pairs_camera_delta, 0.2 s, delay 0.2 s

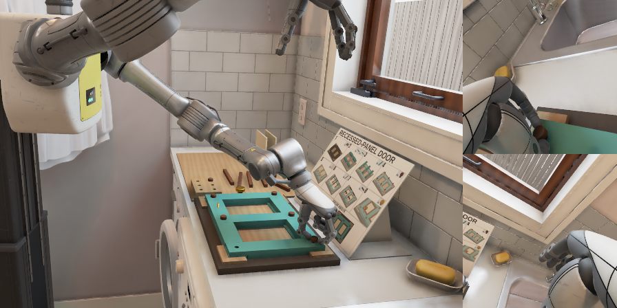R 155 -199 816, -5 96 28, 100 6 -3, 104, tips 9 -10 133, 25 112 135, 7 113 135, -11 113 131. L 214 224 1097, -5 96 28, -83 -19 52, 8, tips 17 -34 121, 19 -68 122, 7 -48 68, -11 -46 61. Base. Camera 560, 5 -96 -28

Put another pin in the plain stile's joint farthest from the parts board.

R: position x=+0 y=+0 z=+0 | L: position x=-1 y=-1 z=+0 rotation rx=+0.0 ry=+0.0 rz=+0.1 grip=+1 thumb thumb_x=+0 thumb_y=+1 thumb_z=+0 index index_x=+0 index_y=-2 index_z=+0 middle middle_x=+0 middle_y=+1 middle_z=+4 ring ring_x=+0 ring_y=+1 ring_z=+4 | base forward=+0 left=+0 turn_left=+0.0
